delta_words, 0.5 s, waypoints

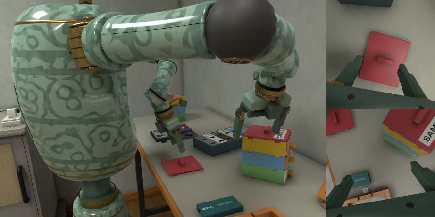R 244 254 656, -7 94 34, 97 -1 23, 110. L 33 370 867, 30 95 11, 33 1 -94, 68. Base. Camera 454, -1 25 97, 100 6 0

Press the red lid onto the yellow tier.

R right 0 L right 1 down 3 near 13 cw 2 B500500500
